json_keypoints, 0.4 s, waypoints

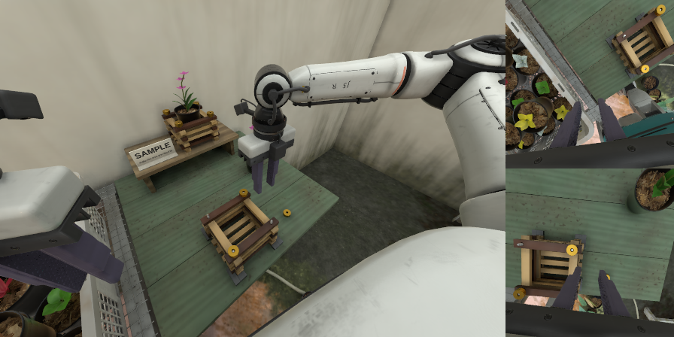R 411 -210 949, 0 1 -100, 17 -99 0, 36. L 299 119 1049, 0 0 -100, -24 -97 0, 35. Base. Camera 144 -38 1305, 65 -33 -68, -45 -89 0
{"right": {"points": [410.5, -210.5, 1068.5, 406.1, -182.3, 948.6, 415.5, -237.4, 948.4]}, "left": {"points": [299.2, 118.9, 1168.8, 292.8, 92.9, 1048.7, 306.1, 145.8, 1048.9]}, "base": [0.0, 0.0, 0.000]}

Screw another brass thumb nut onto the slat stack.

{"right": {"points": [399.4, -229.6, 1055.3, 377.7, -212.1, 935.3, 421.0, -247.4, 935.3]}, "left": {"points": [299.0, 118.7, 1168.8, 292.8, 92.9, 1048.6, 306.2, 145.8, 1048.9]}}
